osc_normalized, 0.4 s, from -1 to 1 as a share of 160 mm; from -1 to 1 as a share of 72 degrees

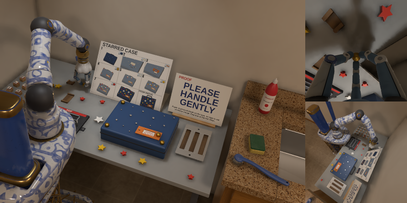R 585 58 39, 0 0 -100, 27 -96 0, 18, tips 0 -16 147, 14 8 147, -17 9 147. Base. Camera -855 -627 1215, 76 15 -63, 26 -96 9

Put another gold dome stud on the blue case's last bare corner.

[-0.047, -0.122, 0.488, 0.003, -0.001, 0.037, 0.95, 0.000, 0.000, 0.000, 0.000, 0.000, 0.000, 0.000, 0.000, 0.000, 0.000, 0.000, 0.000]
